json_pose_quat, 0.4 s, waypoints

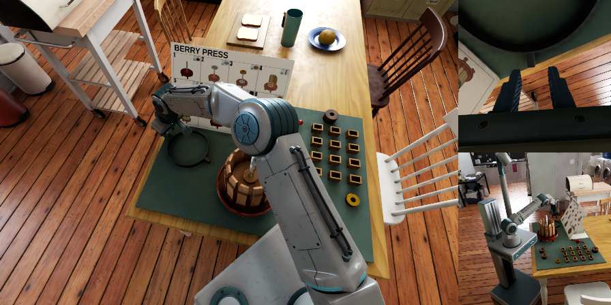R 75 724 70, -10 28 -95, -96 -28 1, 32. Base. Head 52 61. Camera -37 203 764, 30 38 -87, 79 -61 0
{"arm": {"position": [0.075, 0.724, 0.070], "rotation": [0.086, -0.791, 0.593, 0.125], "gripper": 0.032}, "base": [0.000, 0.000, 0.000], "head": [0.911, 1.062]}

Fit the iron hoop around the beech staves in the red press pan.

{"arm": {"position": [0.079, 0.731, 0.025], "rotation": [0.085, -0.791, 0.594, 0.125]}}
